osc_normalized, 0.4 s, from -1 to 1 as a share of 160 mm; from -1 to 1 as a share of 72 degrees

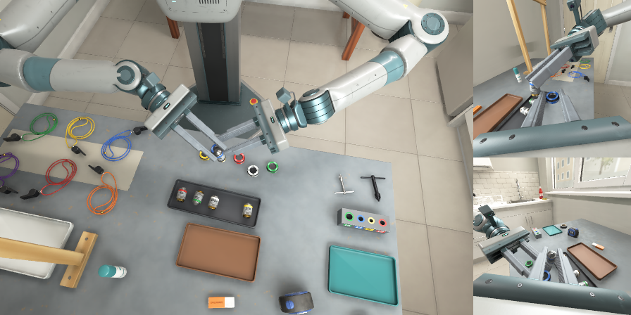R 608 113 160, 51 79 -35, 78 -59 -19, 24. L 573 112 114, 32 -89 -32, -94 -34 1, 34. Camera 886 186 703, -44 -4 -90, -7 100 -1

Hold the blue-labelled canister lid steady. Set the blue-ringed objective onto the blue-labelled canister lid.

[-0.112, -0.040, 0.079, 0.107, -0.161, 0.110, 0.69, 0.000, 0.000, 0.000, 0.000, 0.000, 0.000, 0.53]
